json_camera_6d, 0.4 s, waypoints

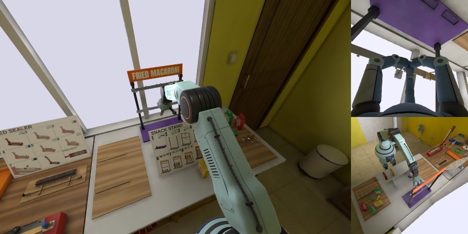R -93 -48 932, -21 35 91, -94 19 -29, 1, tips 0 -10 132, 7 5 131, -5 4 132. Base. Camera 1578, 0 -75 -66
{"arm": {"position": [-0.093, -0.048, 0.932], "rotation": [0.271, 0.917, -0.294, -0.940, 0.186, -0.285], "gripper": 0.001, "thumb": [0.000, -0.010, 0.132], "index": [0.007, 0.005, 0.131], "middle": [-0.005, 0.004, 0.132]}, "base": [0.000, 0.000, 0.000]}

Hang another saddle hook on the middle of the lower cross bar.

{"arm": {"position": [-0.094, -0.044, 0.938], "rotation": [0.271, 0.916, -0.296, -0.940, 0.185, -0.287], "gripper": 0.000, "thumb": [0.000, -0.006, 0.129], "index": [0.002, 0.001, 0.128], "middle": [-0.001, 0.000, 0.128]}, "base": [0.000, 0.000, 0.000]}
